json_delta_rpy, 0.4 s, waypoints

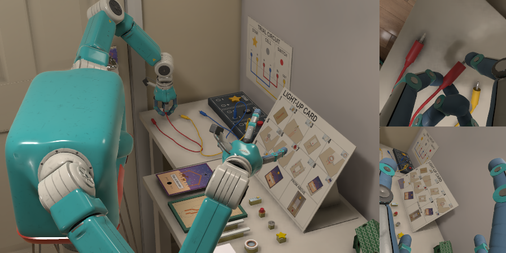R 438 -194 432, 32 94 -11, 94 -33 -12, 126, tips 0 -73 123, 72 0 123, 0 72 123, -72 0 123. L 222 686 37, -1 16 -99, -16 97 16, 12, tips 0 43 123, 8 0 122, 0 17 79, -9 0 123. Base. Camera 290 -1390 1159, 1 87 -50, 100 -2 -2

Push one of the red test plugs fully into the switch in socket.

{"right": {"position": {"x": 0.2, "y": 0.0, "z": -0.1}}, "left": {"position": {"x": 0.2, "y": 0.1, "z": 0.1}, "grip": 0.00, "thumb": {"thumb_x": 0.0, "thumb_y": -18.0, "thumb_z": 0.0}, "index": {"index_x": 0.1, "index_y": 0.0, "index_z": 2.2}, "middle": {"middle_x": 0.0, "middle_y": 0.1, "middle_z": 0.8}, "ring": {"ring_x": 2.0, "ring_y": 0.0, "ring_z": 1.0}}}
